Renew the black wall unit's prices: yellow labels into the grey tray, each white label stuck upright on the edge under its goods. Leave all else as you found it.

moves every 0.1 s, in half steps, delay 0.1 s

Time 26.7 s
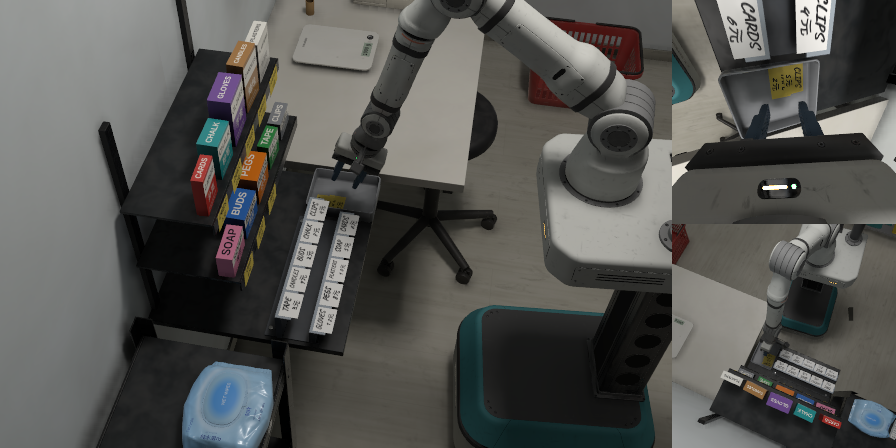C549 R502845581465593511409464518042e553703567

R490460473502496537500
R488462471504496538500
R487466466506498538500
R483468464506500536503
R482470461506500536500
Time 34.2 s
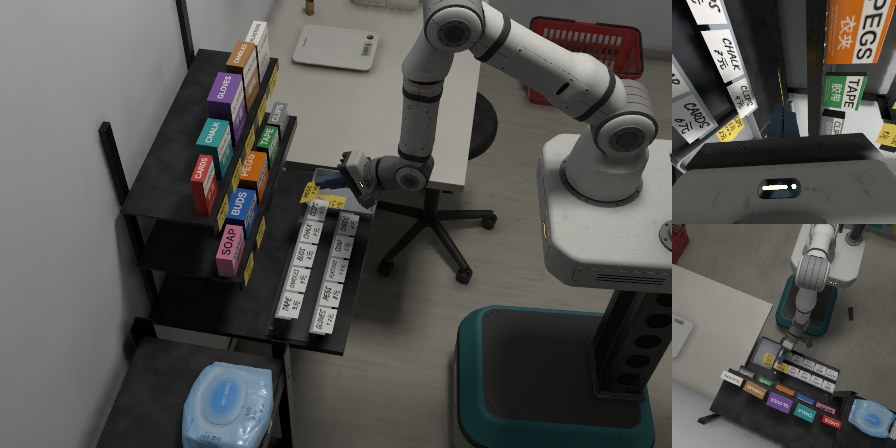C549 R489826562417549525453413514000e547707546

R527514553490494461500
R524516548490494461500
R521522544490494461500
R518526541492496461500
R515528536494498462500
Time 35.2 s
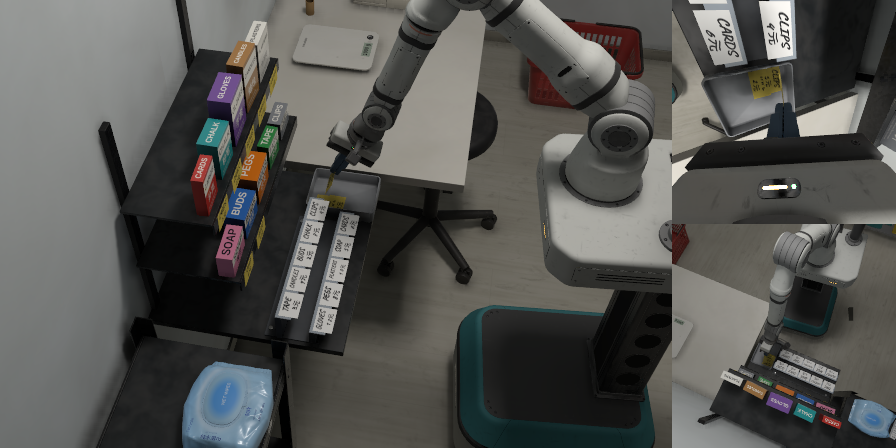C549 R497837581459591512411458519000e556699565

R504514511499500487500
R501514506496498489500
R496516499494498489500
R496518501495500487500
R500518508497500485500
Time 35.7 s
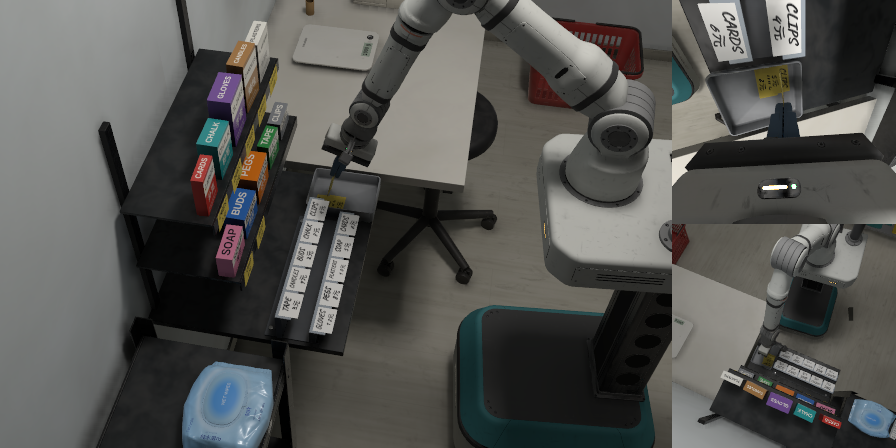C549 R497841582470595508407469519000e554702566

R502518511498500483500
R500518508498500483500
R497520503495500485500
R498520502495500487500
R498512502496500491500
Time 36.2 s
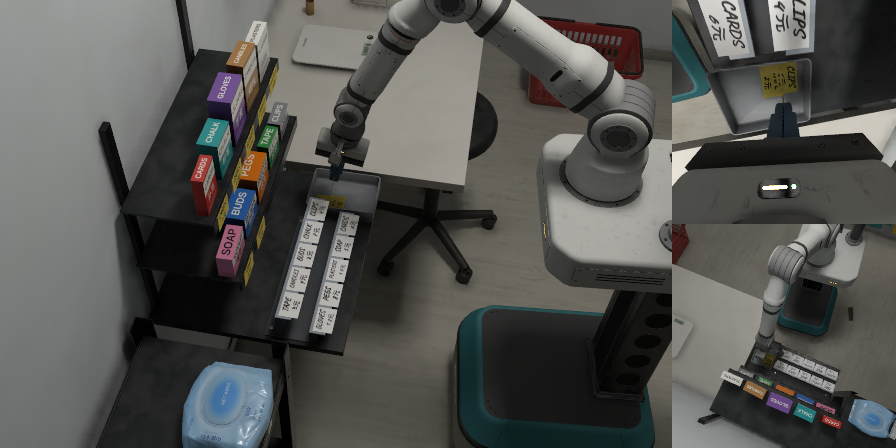C549 R496846584484599505403483520000e550707568

R500506500497500495500
hold
R500500500
hold
hold
R500524498500498500500
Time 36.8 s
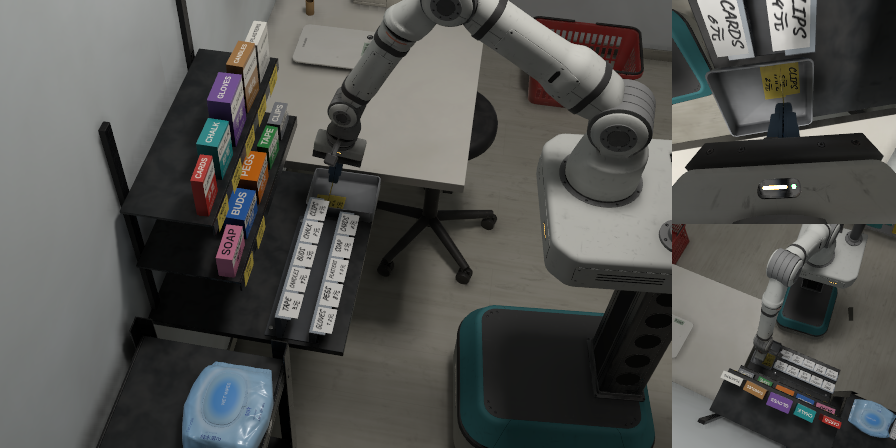C549 R496848584487599503403487520000e549710569

R503544497
R517544496499498496500
R532526493499498494500
R541518493498500489500
R536520494497500487500
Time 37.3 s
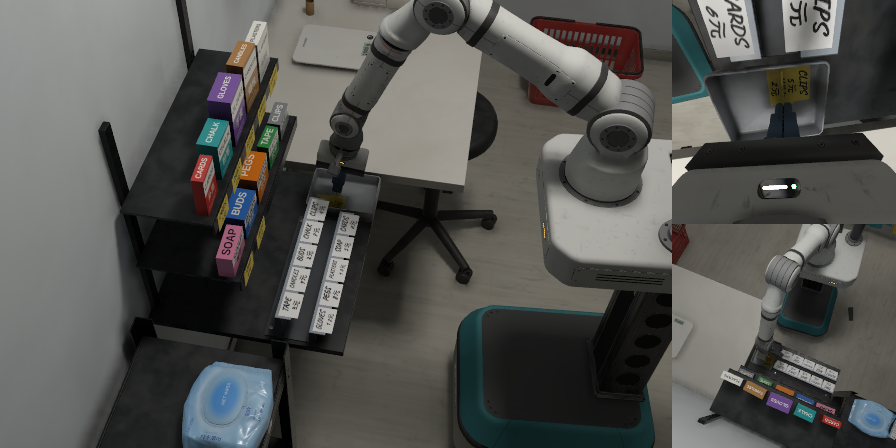C549 R499855583489599503402489519000e547715570

R526524495496500481500
R515526497495500476500
R507524497497500479500
R502520500499500487522
R504512499
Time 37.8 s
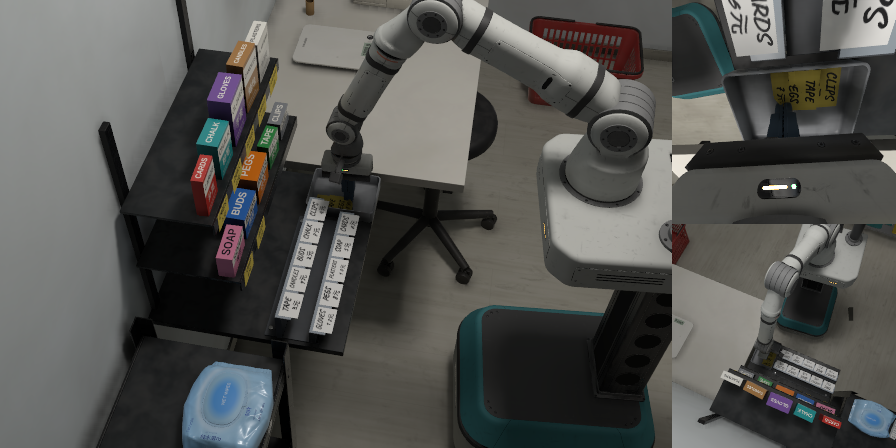C549 R505861582506600499402506519000e544721570

R508506500
R511504498
R513502497
hold
R504502499
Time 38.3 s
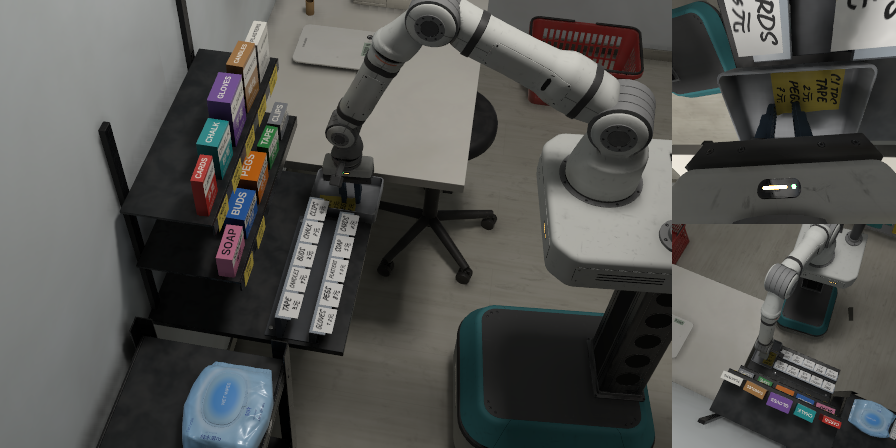C549 R507863581508600499402508519022e543722570

hold
hold
R502490500502500511500
R502476500503500523500
R500458500507500532500
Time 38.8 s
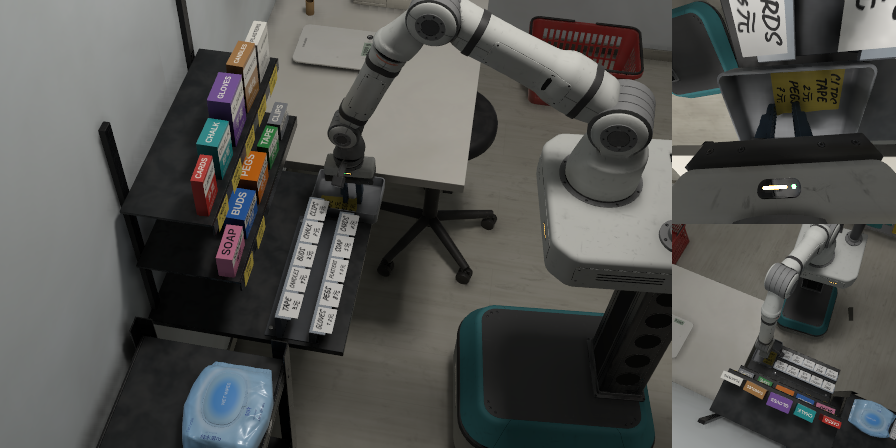C549 R507862581505600500402505519022e544721570

R500448500511500533508
R501448496511500533500
R500452490508500530515
R499454485508500530500
R496452481509500533505
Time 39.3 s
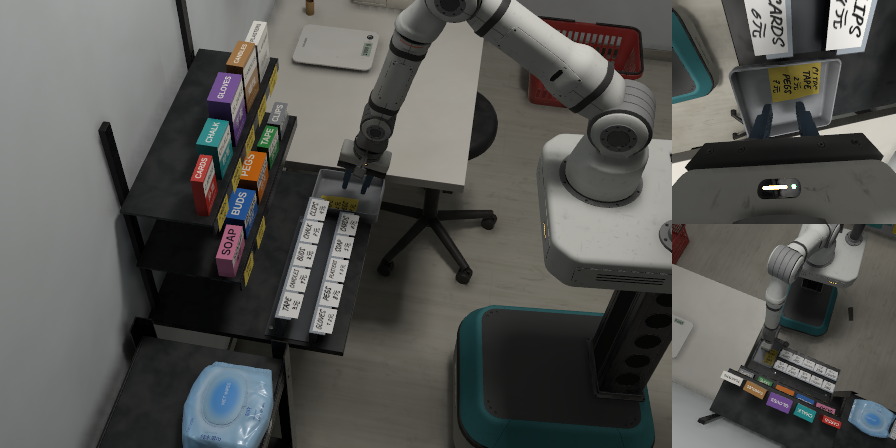C549 R508850581477597507405476518037e551706568

R493452474506500536500
R489456467504498538503
R484460460504498538500
R481462455504498536500
R477464448504500536500
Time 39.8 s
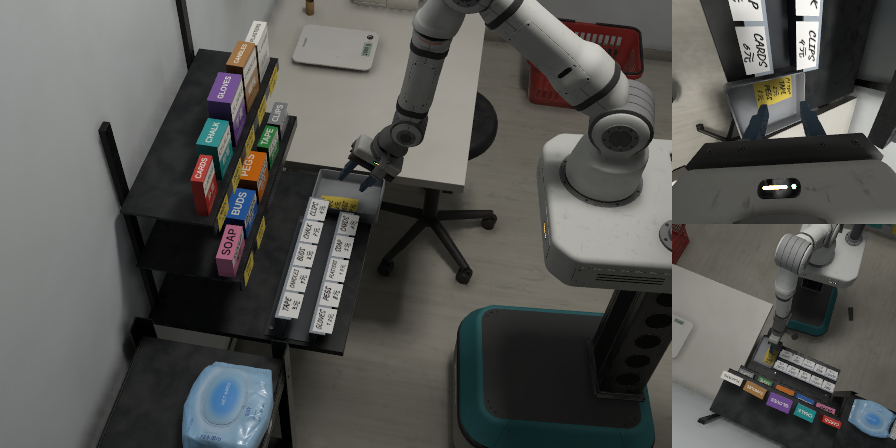C549 R506839573447584512417446515045e555699562

R474468443504500538503
R471472436506498538500
R468474433506498538500
R464474431506500538500
R463476426506500538500
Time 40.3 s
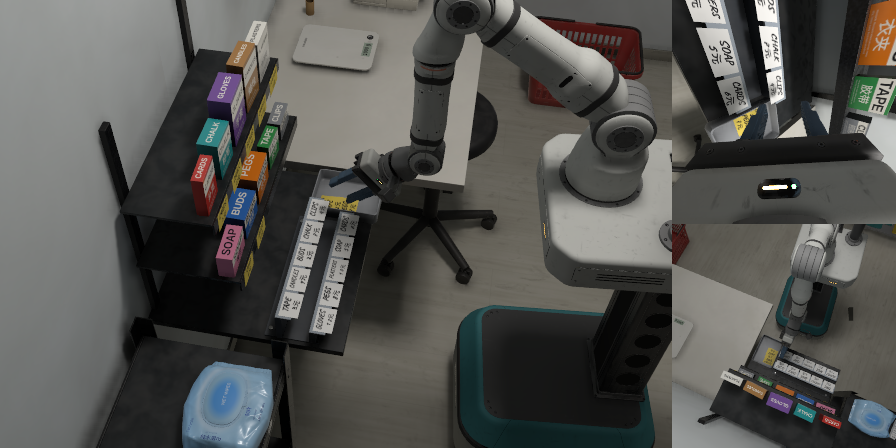C549 R499830558422561515440421511048e551702549

R463478426508500537500
R461478426508500537500
R461478428506500538500
R460480432506500538500
R459484436506500538500
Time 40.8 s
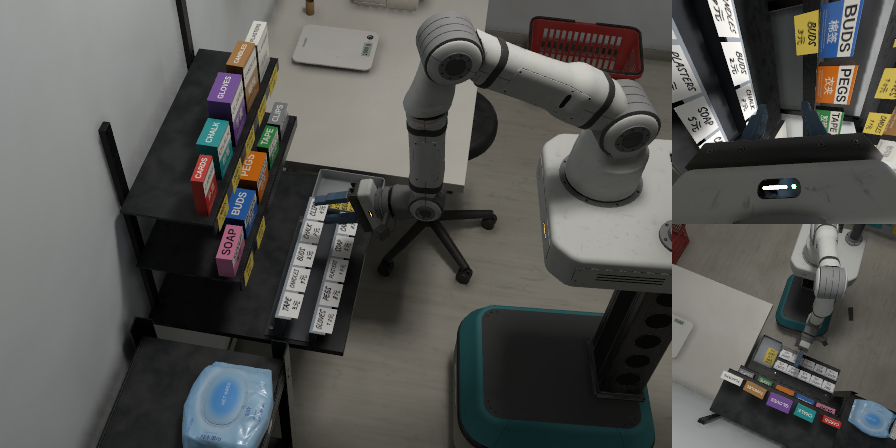C549 R489824539407531518469405506048e544713529

R456484439508500539500
R450490456508500537500
R442500477506500536500
R442506495506500530500
R450506503503500521500
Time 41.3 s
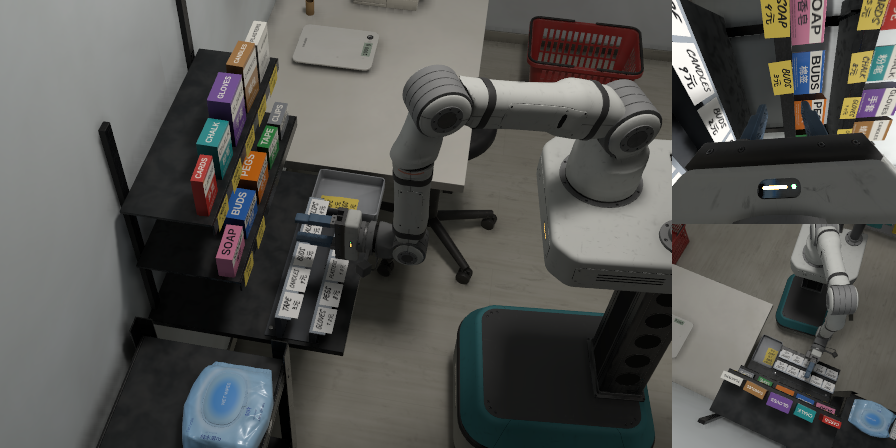C549 R476821526402497520503400500048e539731517

R466500507503498513500
R478500505501498506500
R489502504
R494500501500500502500
hold
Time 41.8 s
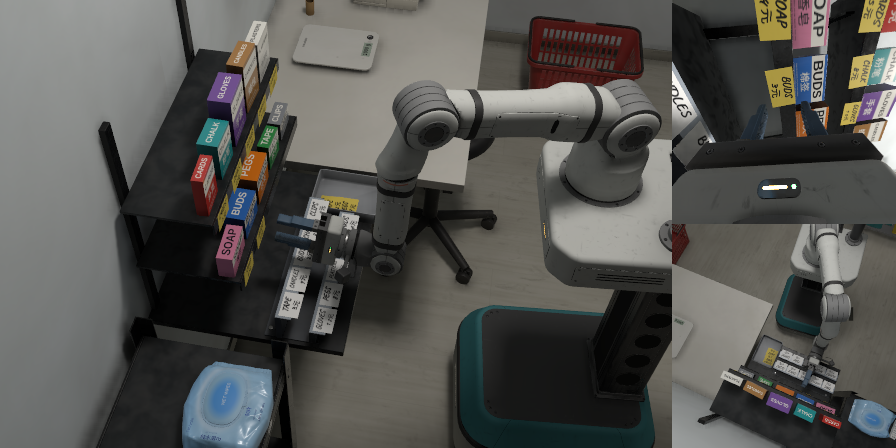C549 R467822527403486519514401498048e536739519

hold
R498498502
R487496505
R474494508
R467496509
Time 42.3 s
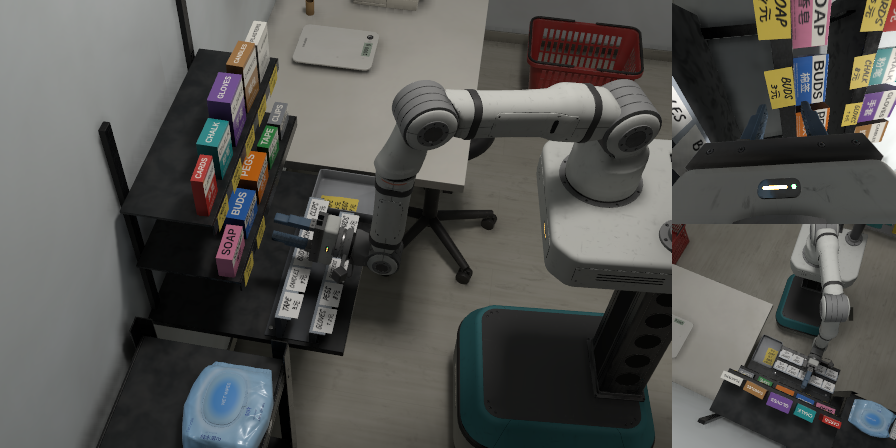C549 R465822528403485519515401498048e536739520

R468496507
R477496503
R487492501
R498492500
R506492499
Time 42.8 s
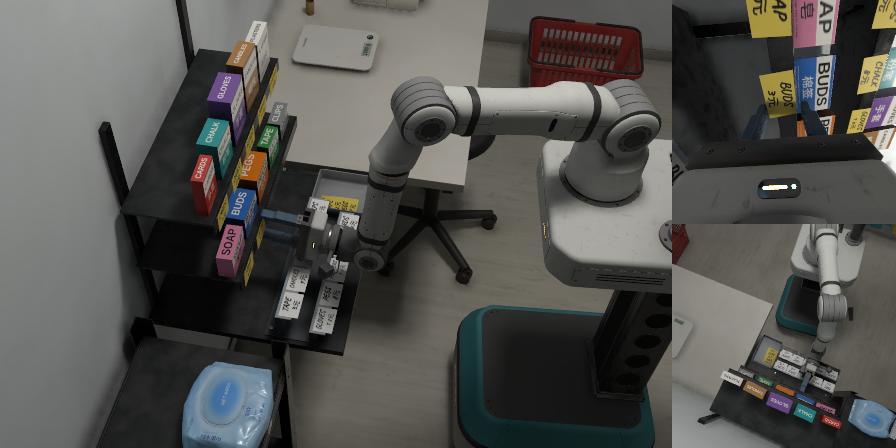C549 R459820529403485519515401498048e536739523

R511494498
R513492499500500500490
R513492499
R513498499500500500478
R507502497
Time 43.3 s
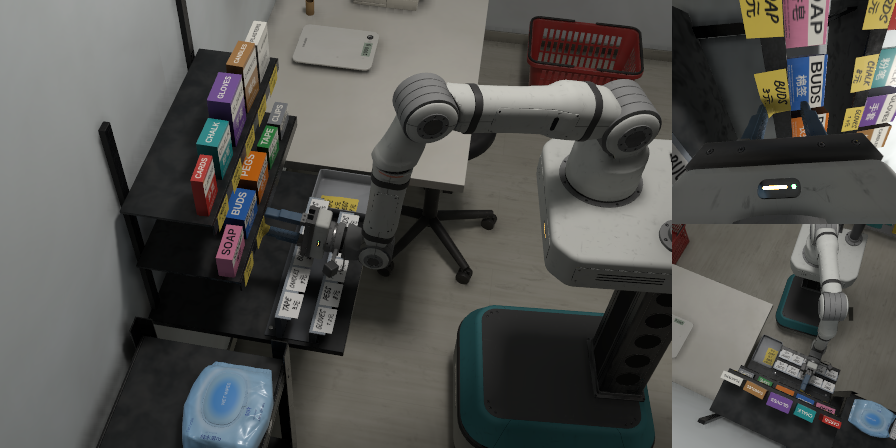C549 R462819528403486519514401498042e536737522

R502506498500500500477
R502510498
R502510500
R498514502
R498514502500500500486
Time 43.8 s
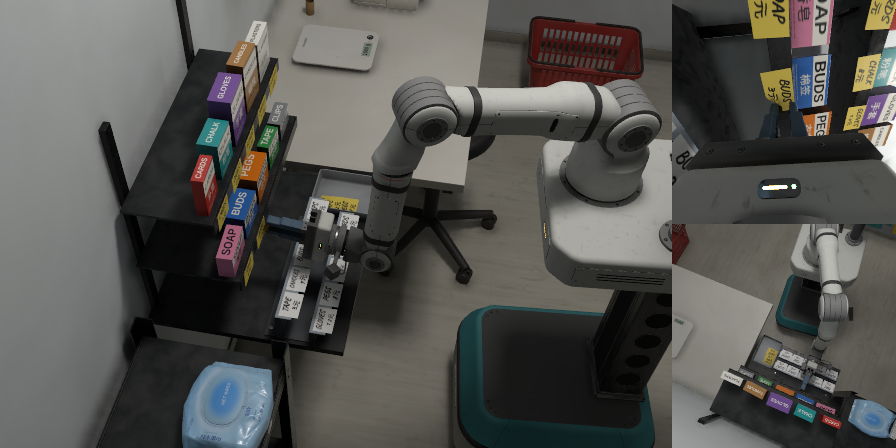C549 R462821528403486519514401498015e536738522

R498510500
R500506500
hold
R498500500
R500500500498504502500
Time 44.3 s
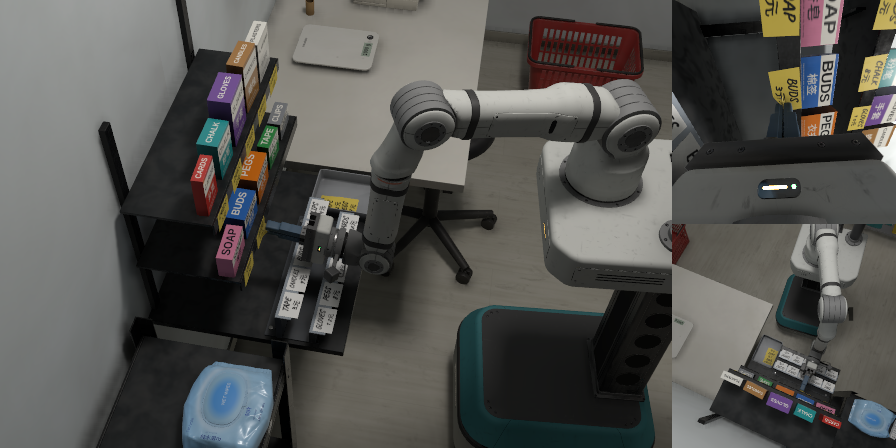C549 R462823528403486519514401497000e536741522

R500500500498510502500
R500500498498518500500
R500500498498522500500
R500500498498522502500
R500500498498516502500
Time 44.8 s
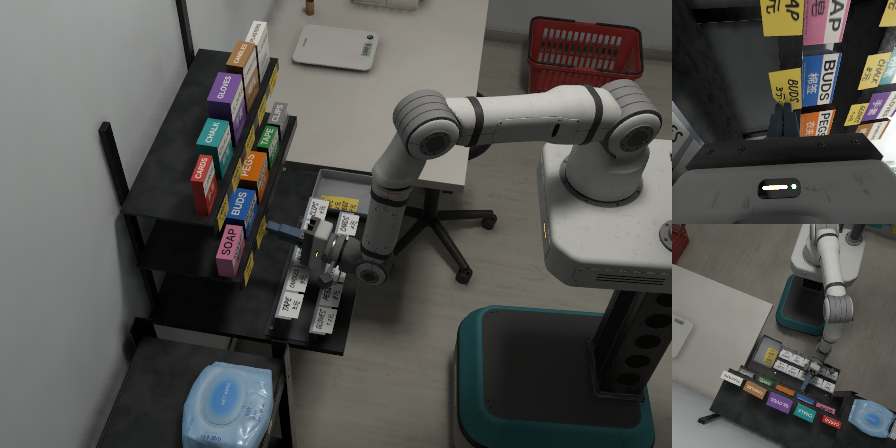C549 R462823528406485532513401494000e537742517

R502500498
R505500497
R508500493
R508498493
R505498495498500500500
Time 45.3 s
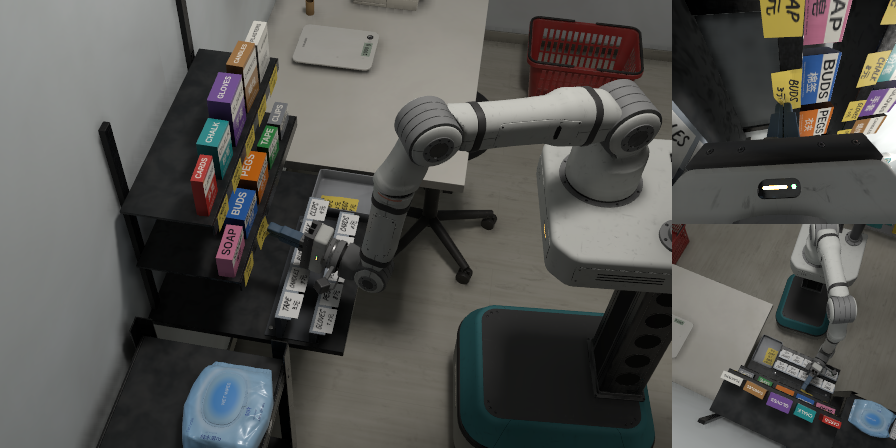C549 R464823527408485537514401494000e538742513

hold
hold
hold
R505500497
R510500494
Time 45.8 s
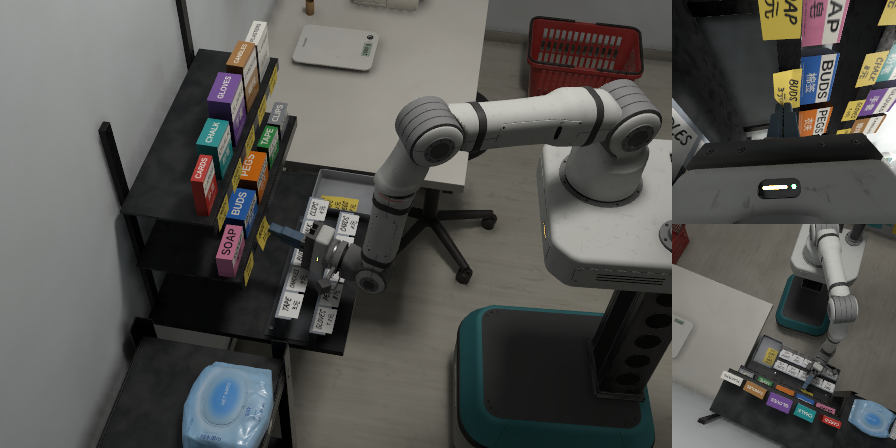C549 R464823527408486537513401495000e538742513

R514500491
R518500492500498500500
R522498495497496493500
R526498502494498482500
R532496511490498473500
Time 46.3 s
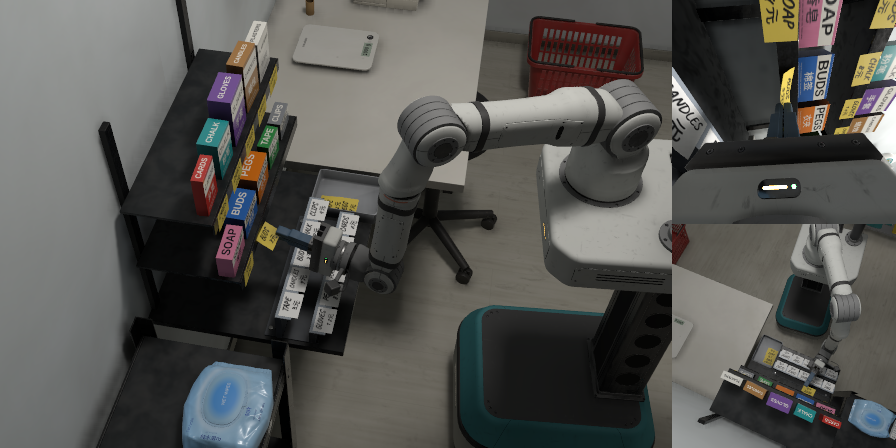C549 R469823525407489535510401496000e539740511

R541498519488498469500
R544500532487498466500
R544504542487498464500
R544506553487496464500
R542506559487494464500
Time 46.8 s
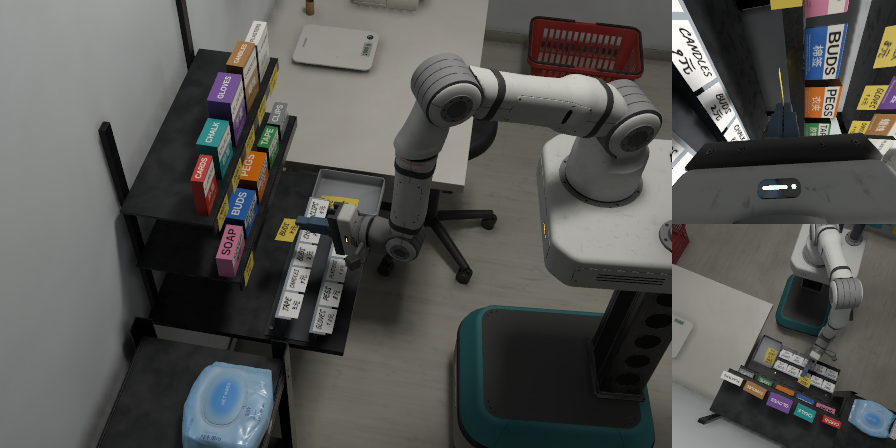C549 R479824533408521533481402507000e543722516

R543508567487494464500
R543508573490494463500
R544510577490494463500
R542510581489494465500
R540514580489494465500
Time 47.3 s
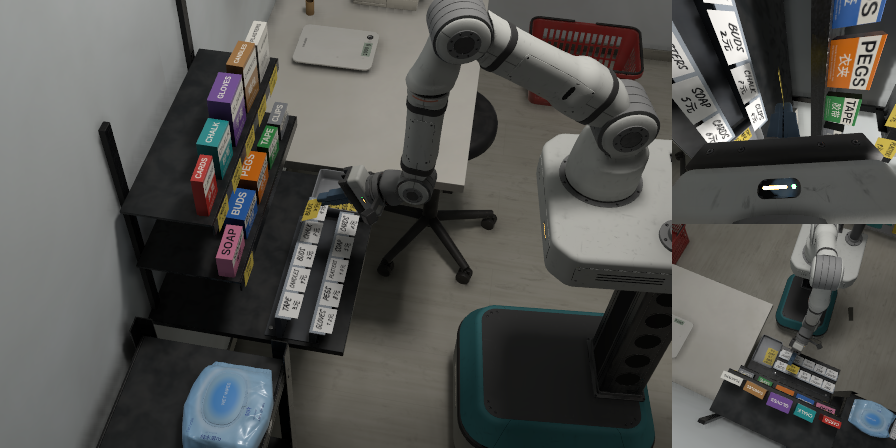C549 R491826551418552524450415515000e549705536

R537516576492494463500
R532518569492494463500
R527520563492494463500
R524524559492496463500
R521526552492496461500
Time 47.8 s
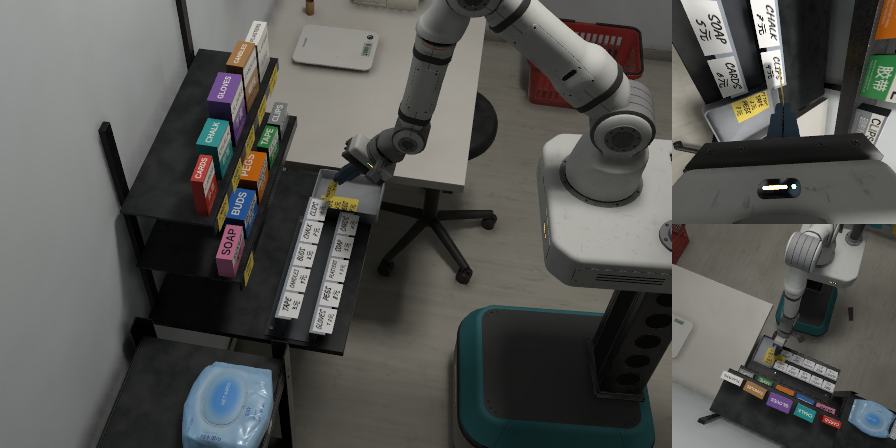C549 R499831570438577515425437517000e556696556

R517530545496498462500
R514532540498500463500
R508534528496500462500
R505536524492498463500
R502538519492498463500
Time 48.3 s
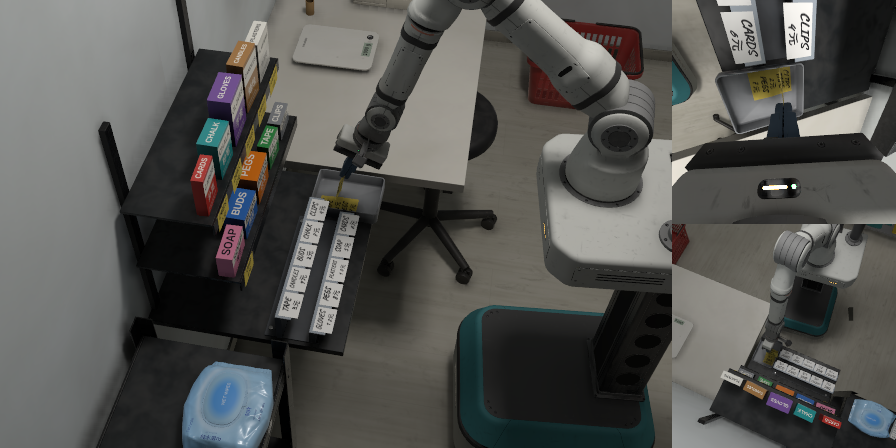C549 R502839580467594510408466518000e557698564

R500538516491500465500
R500530510493500474500
R499522504494500482500
R500512500496500489500
R498506500
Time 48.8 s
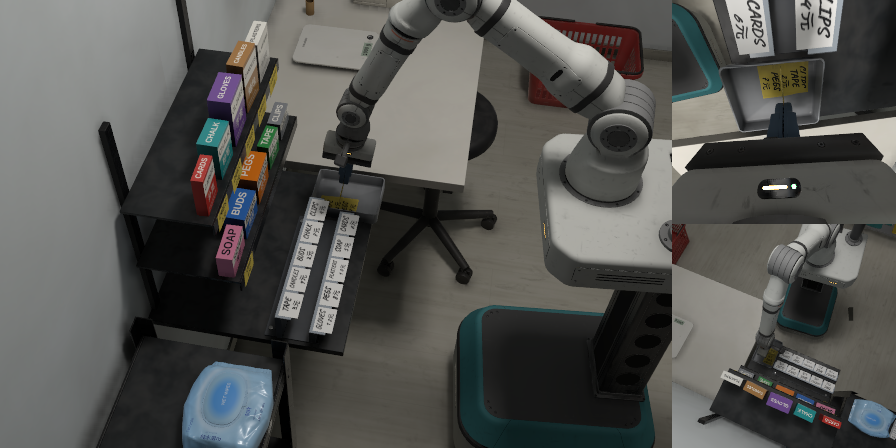C549 R502847582491600503402490519000e551707568

hold
hold
hold
R509524496498502500500
R520544492498502498500
R533544491
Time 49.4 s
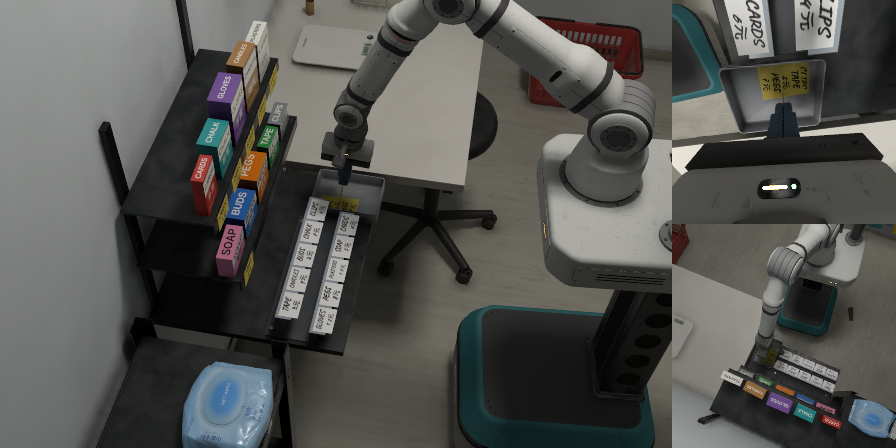C549 R502849582492600502402492520000e549709569

R539526490500500498500
R541518491501502496500
R535520491499500494500
R524524495497500487500
R515524497495500478500
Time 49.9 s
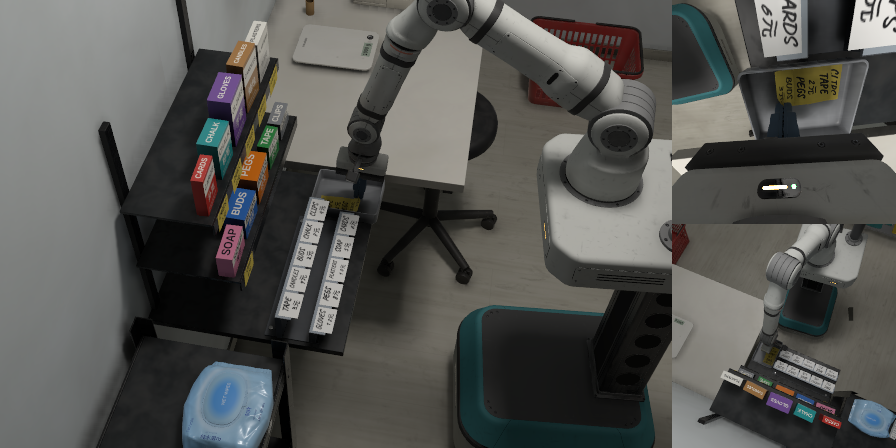C549 R511857580495600502402495520000e547713569

R508524500496500481500
R502522500498500489522
R504514499499500496500
R506510499
R511508498
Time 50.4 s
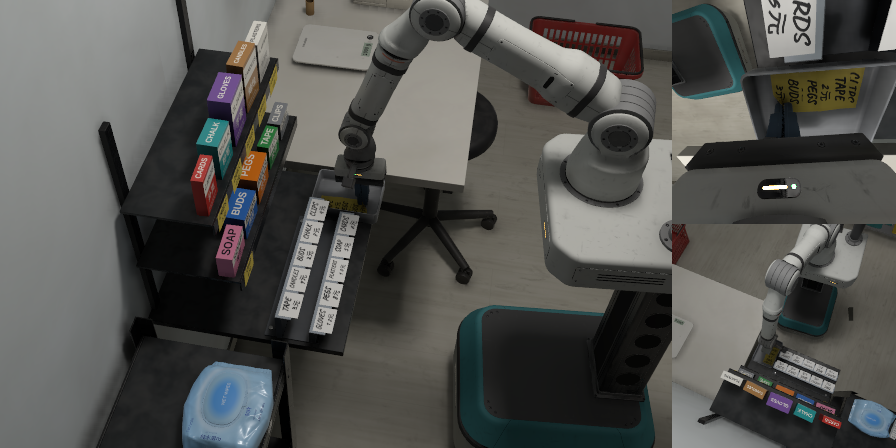C549 R514862579508600499402508520006e545719570

R511502498
R509502498
hold
hold
R502490498502500511500
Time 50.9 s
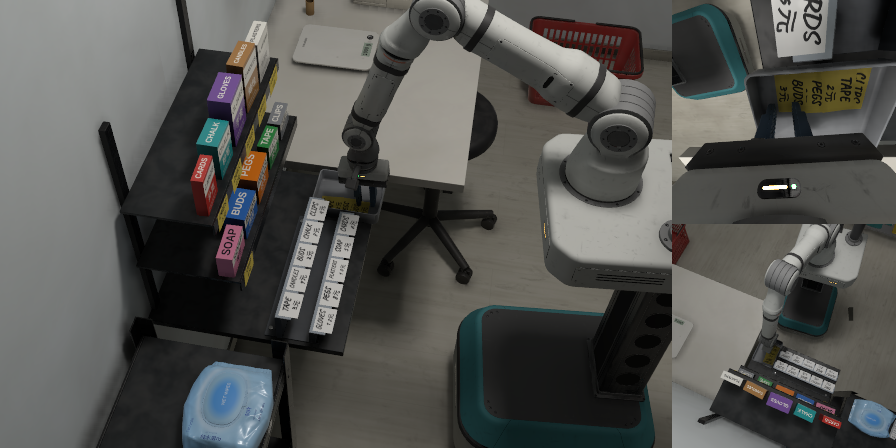C549 R515863579508600499402508520022e545719570

R502478498505500522500
R502460500510500531500
R500448498509500535508
R500444492509500535500
R500444490511498535512
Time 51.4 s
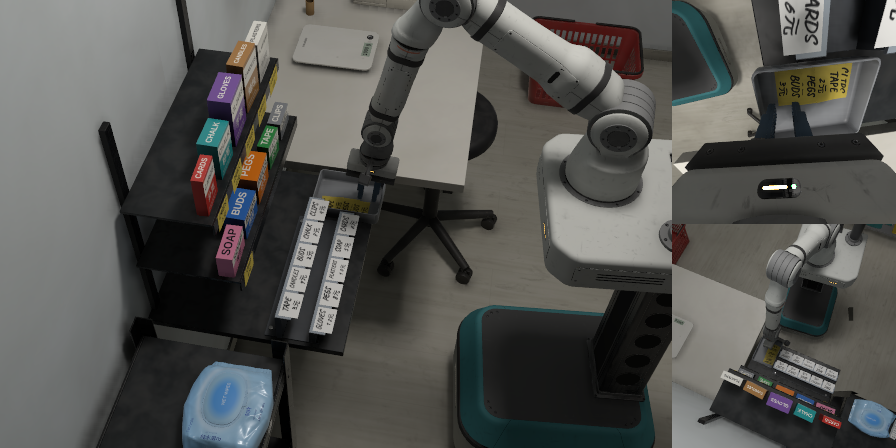C549 R516856579488599504403487520024e550709569

R496448481511498535500
R490450469506498536505
R483454457504498538500
R479456448504498538504
R474460441506498538500
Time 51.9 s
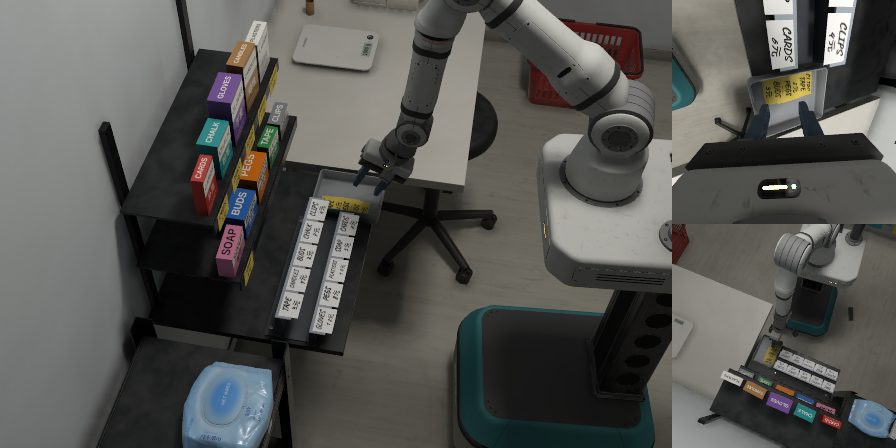C549 R514842573456589511412455517041e556699563

R470462434506498538500
R463466424506500538500
R459468417506500538500
R456472410506498536500
R453474408506498536503
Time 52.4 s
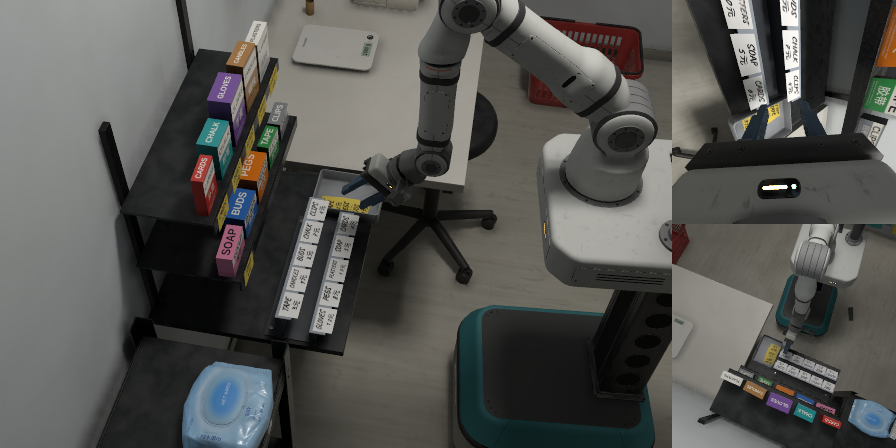C549 R506832555429569515432428513045e552699546

R449476405506500536500
R448476402506500536500
R448478402506500536500
R447480404506500538500
R447480404506500538500
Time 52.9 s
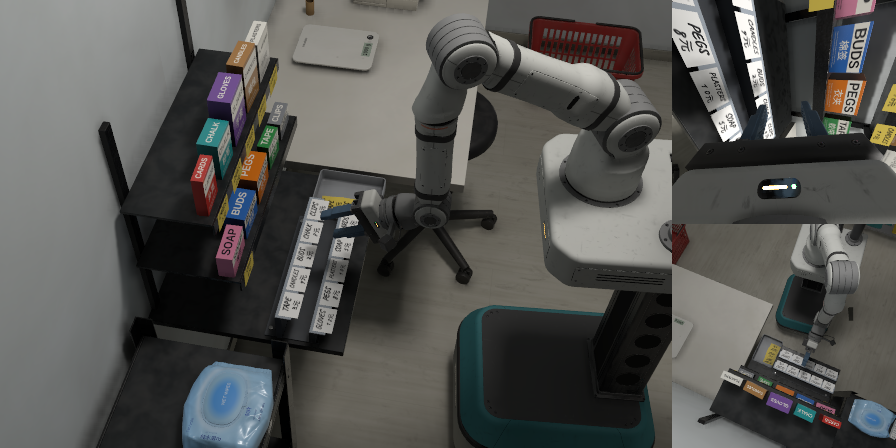C549 R493826530411542518459409508048e549709521

R445480406506500536500
R444482412508498537500
R444486422508498539500
R438494447506500538500
R434502473507500534500
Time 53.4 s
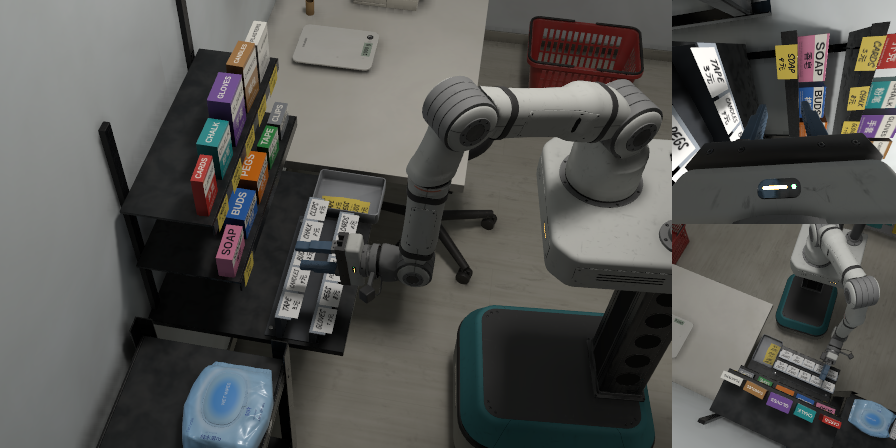C549 R478821506402508519492400502048e547725502

R442504495505500526500
R454504506504498517500
R470500508502498511500
R482502506501500506500
R491500502
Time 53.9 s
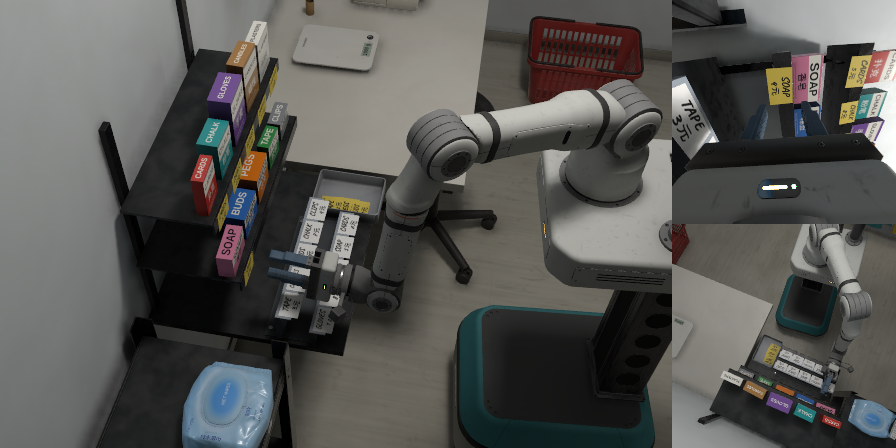C549 R465822503403487519513401498048e542740502

hold
hold
R500500502
hold
R500500500
R498500500
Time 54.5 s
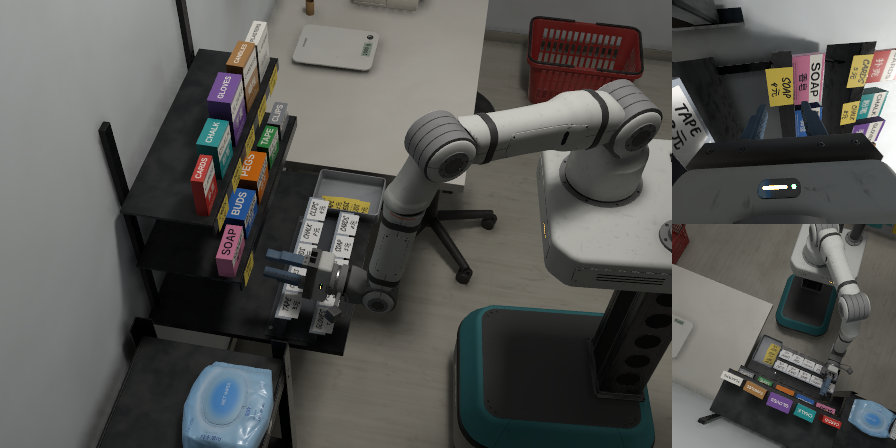C549 R463822504403486519514401498048e542741503

R485500503
R470502506
R463500508
R466498507
R476494505
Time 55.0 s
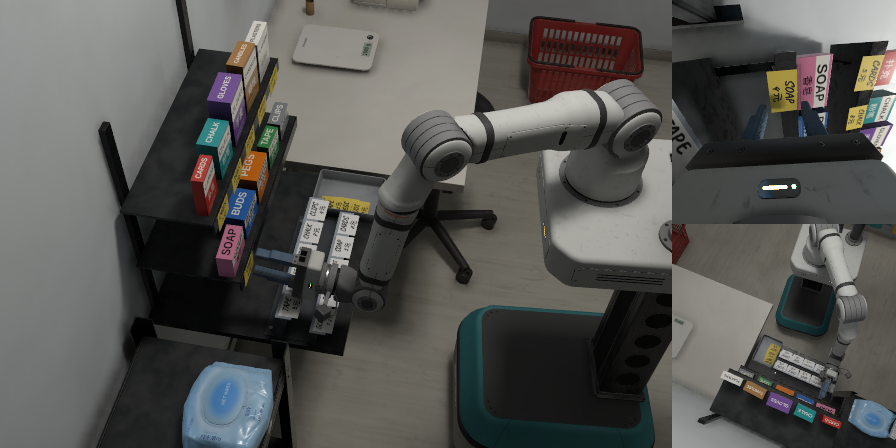C549 R457822505403486519514401498048e541743505

R489492502
R500492500
R506492499
R511492498
R513492497500500500490
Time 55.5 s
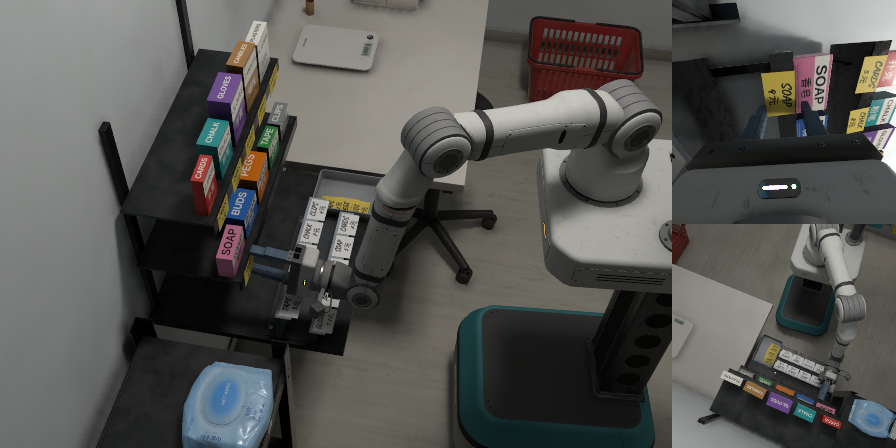C549 R456821505403486519514401498049e540742506

R513492497
R511494498500500502479
R506504499
R502508500500500500484
R500510500
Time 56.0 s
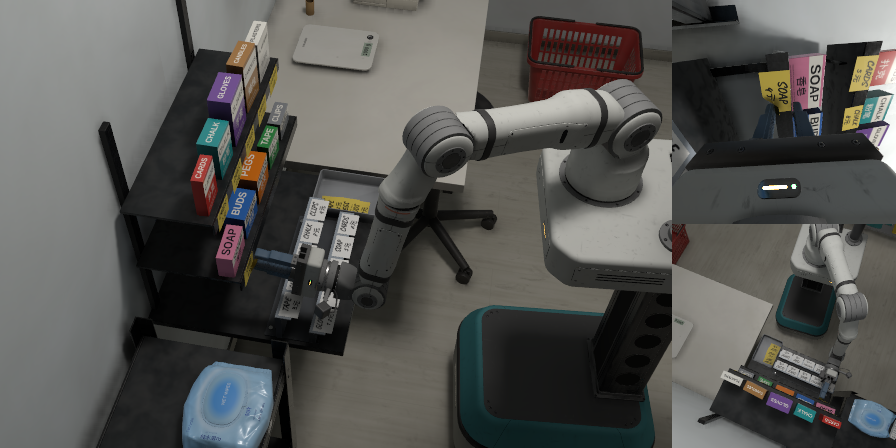C549 R458820505403485519514401498022e541740505

R500512500
R498514500
R498512500500500500486
R498510502
R500508502
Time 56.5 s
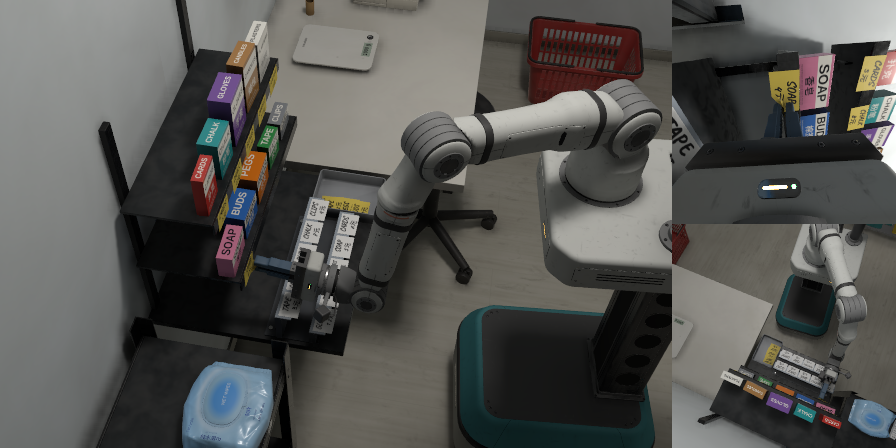C549 R458823504403486519514401498002e540743505

hold
hold
R500500502502504498500
R500500502502510498500
R500500500502518498500
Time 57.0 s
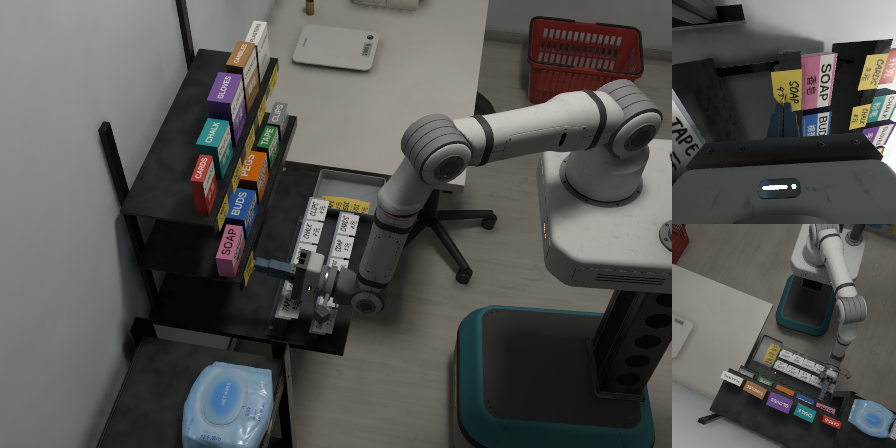C549 R458824504403486521514401499000e540744505

R500500500504524499500
R500500500504522499500
R500500500502518500500
R502500500
R504500499
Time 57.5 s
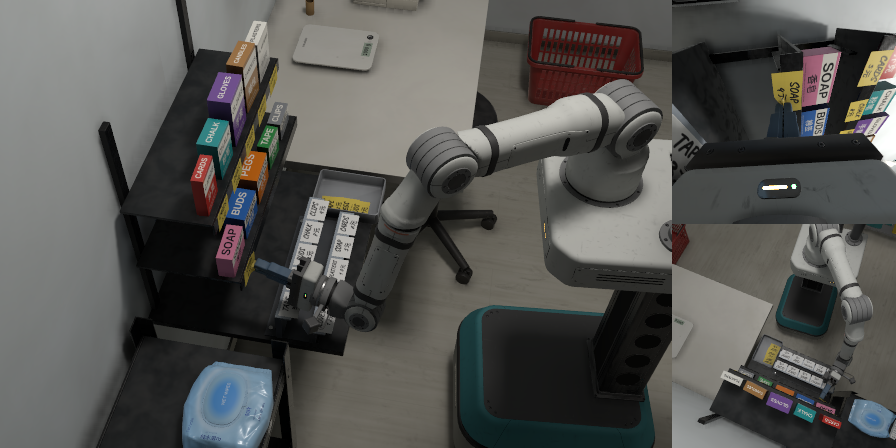C549 R458824504408485537514401496000e542747499

R507500497
R509500496502500498500
hold
R503500497
hold
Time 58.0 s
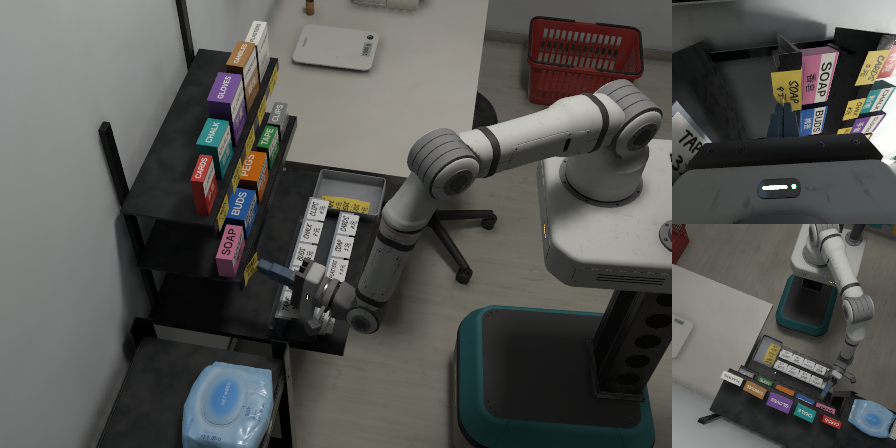C549 R460824504408485537514401496000e543746498

hold
R505500495
R510500494
R514500493
R516500491500496498500
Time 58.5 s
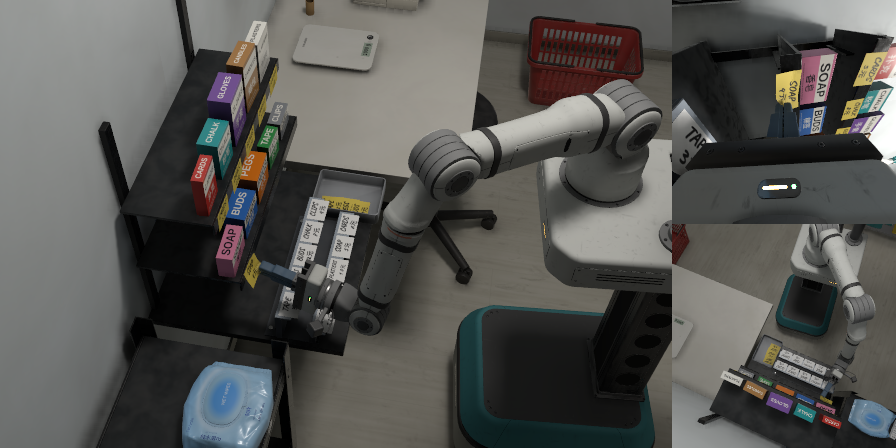C549 R461824503408485537514401495000e543746497

R521498497496496491500
R527496506494498482500
R535496520490498471500
R539500537487498464500
R540500558488498462500
